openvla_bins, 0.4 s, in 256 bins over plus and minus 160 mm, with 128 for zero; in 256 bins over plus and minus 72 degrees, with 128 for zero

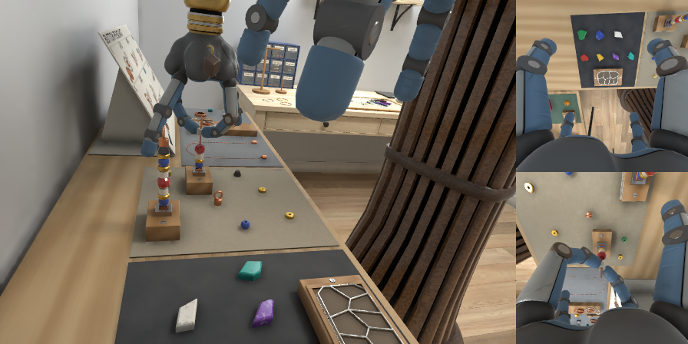R -111 -72 616, -12 90 42, -86 -31 42, 10, tips 0 -16 162, 127 0 171, 0 14 162, -127 0 171. L 86 -60 217, -24 89 39, -82 -40 42, 195, tips 0 110 179, 110 0 179, 0 -110 179, -110 0 179. Camera 319, 12 -90 -42

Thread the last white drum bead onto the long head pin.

126 140 133 128 128 128 0 128 128 128 128 128 128 128 128 128 128 128 128 128 128 128 128 128 128 255 128 128 128 128 128 128 128 128 128 128 128 128
